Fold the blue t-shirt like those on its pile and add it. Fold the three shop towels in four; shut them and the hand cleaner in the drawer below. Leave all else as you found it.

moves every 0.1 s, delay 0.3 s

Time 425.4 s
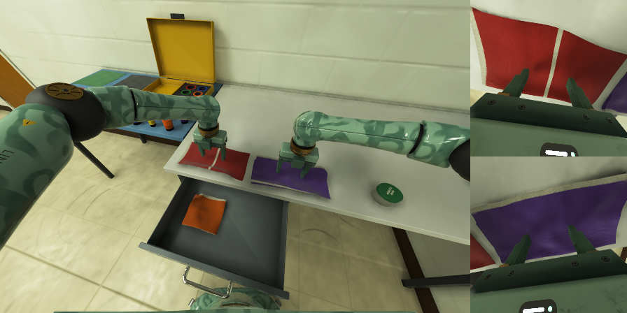C549 R550622333500600499596500473075e605549290 L479622352500600500596500473075e432538305 E500549

hold
R500501499 L500501500
R500503499 L500502500
R500504500501501500500 L500503499
R500504500 L500503499
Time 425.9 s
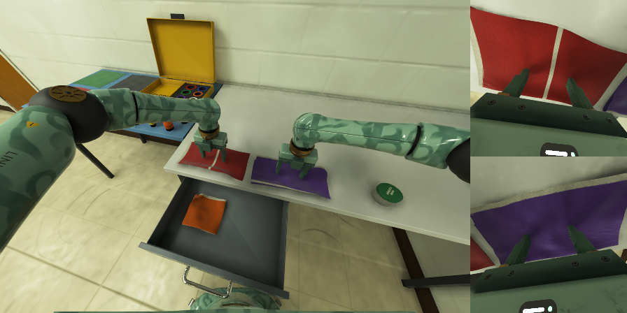C549 R550623333500600500596500473075e605549290 L479623352500600500596500473075e432539305 E500549

hold
L500501500
hold
hold
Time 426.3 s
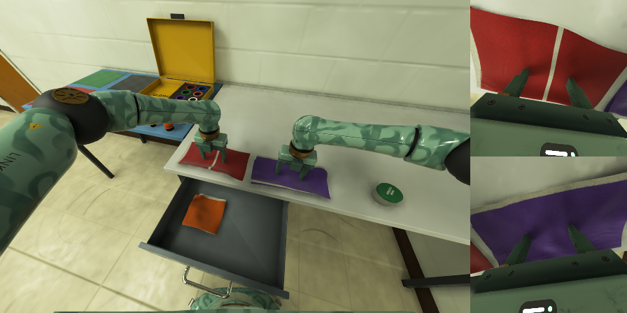C549 R550624333500600500596500472075e605550290 L479624352500600500596500473075e432540305 E500549

hold
R500501500 L500500499
R500502500 L500501499
R500502499 L500502500
R500502499 L500502500
R500503499 L500502499
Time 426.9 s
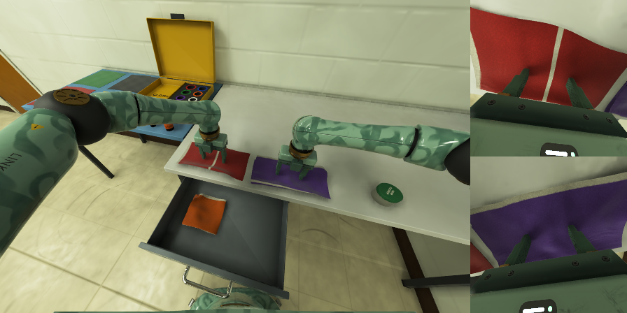C548 R550625334500600500596500472075e605551290 L479624352500600500596500473075e432540305 E500549

R500502499499500500490 L500502499500501500492
R500502499499500500490
R500502500500500500490
L500502500
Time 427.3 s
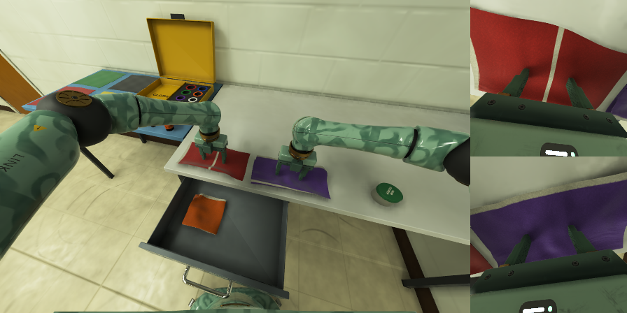C548 R550625334500600501596500472075e605551290 L479625352500600500596500473075e432541305 E500549

L500502500500500500490
hold
R500503499500500500490 L500502499500500500490
R500502499500500500490 L500502499500500500490
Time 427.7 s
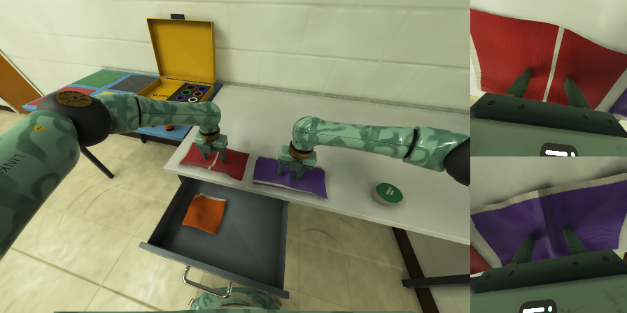C548 R550625334500600500596501472057e605551290 L479625353500600500596500472057e432541305 E500549

R500502499500500500492 L500502500499500500492
hold
R501502500499500500490 L500502500500500500490
R501503500499500500490 L500502499500500500490
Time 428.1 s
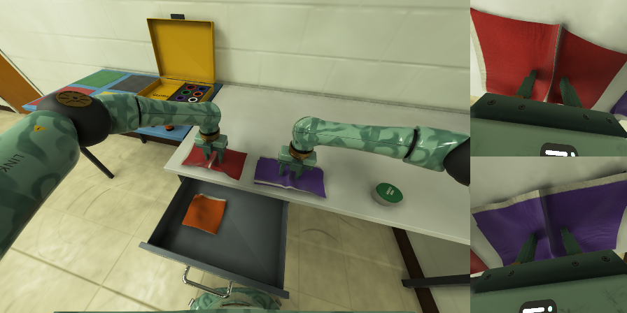C548 R550625334500600501596501472040e605551290 L479625353500600500596500472040e432541305 E500549

R500502500500500500493 L500502499500500500493
hold
R500502499500499500490 L500502500500500500490
R500502499500499500490 L500502500500500500490
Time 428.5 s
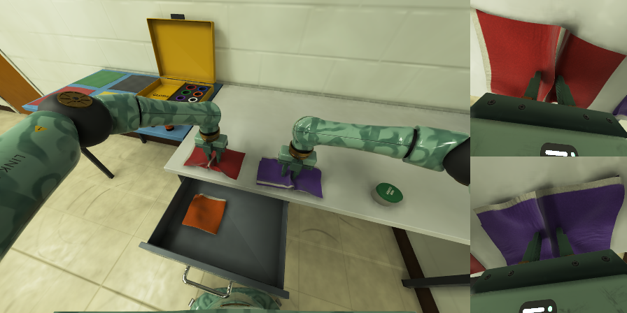C548 R550625334500600500596500472024e605551290 L479625353500600500596500472024e433541305 E500549

R500503499500500500494 L499502500500500500492
L499502500500500500493
L499502500500500500504
R500502500
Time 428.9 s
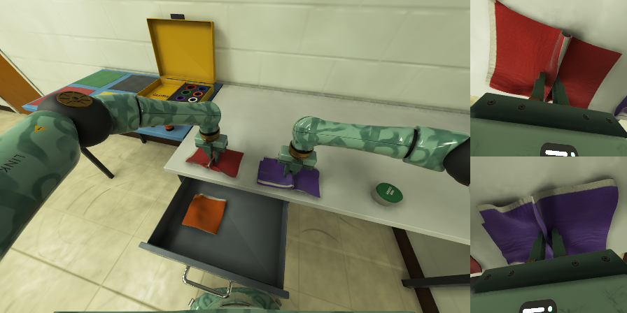C548 R550625334499600501596501472007e605551290 L479625353500600500596500472006e432541305 E500549

R500500500 L500500500
hold
R500500500500500500505
hold
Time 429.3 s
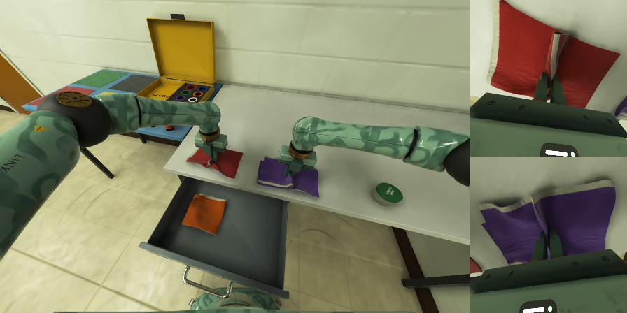C548 R550625334499600501596501472007e605551290 L479625353500600500596500472007e432541305 E500549

R500500500500500500497
hold
R500500499500500500504
R500501499
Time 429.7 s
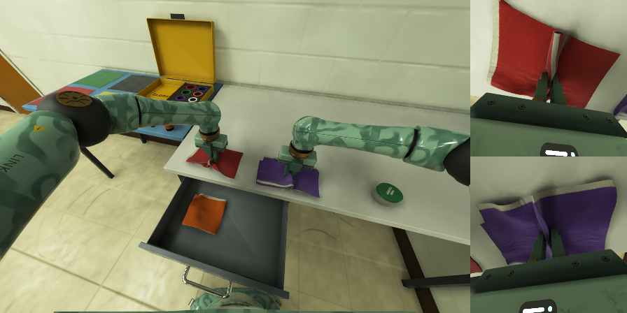C548 R550625334499600500596501472012e605551290 L479625353500600500596500472008e432541305 E500549

R500501500500500500494 L500501500500500500495
R500502500500500500494
L500502500
hold
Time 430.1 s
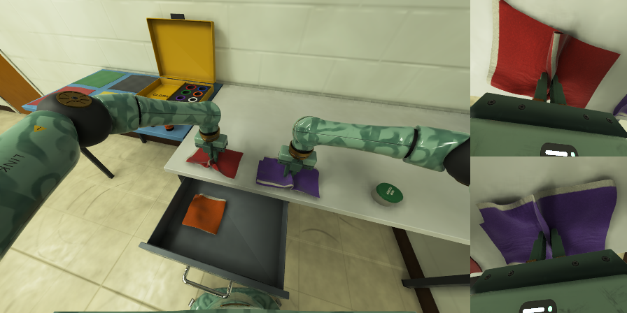C548 R550625334499600500596501472008e605551290 L479625353500600500596500472008e432541305 E500549

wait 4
L500501499
hold
R500501500
L500502500
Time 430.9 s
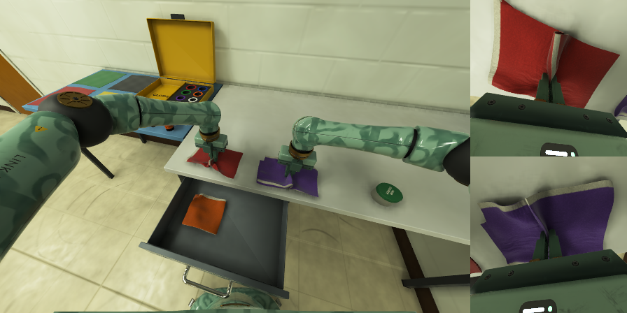C548 R550625334499600501596501472004e605551290 L479625353500600500596500472004e432541305 E500549

hold
R500502499
L500501500
hold
L500502500
hold
hold
L500501500
hold
L500502500
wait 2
L500501500
